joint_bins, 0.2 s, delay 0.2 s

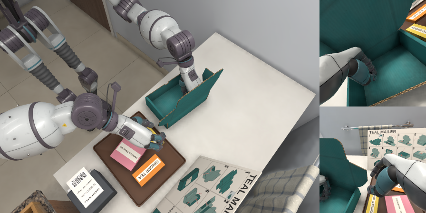R joints 64 45 -60 107 30 -54 90, 764 -97 138, 18 54 -82, 96 -29 3, 34, tips 21 30 153, 30 85 154, 6 85 154. L joints 46 21 -25 92 26 -78 8, 762 158 23, -9 3 -100, -95 29 10, 0, tips 21 -49 152, 30 -62 154, 6 -63 154. Torso joints 515. Base. Camera 914 -289 820, -25 37 -89, 83 55 0

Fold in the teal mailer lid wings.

128 128 128 128 128 128 128 74 128 128 128 128 128 128 128 128 128 128 128 128 128 128 128 128 0 128 128 128 128 127 128 128 128 128 128 128 128 128
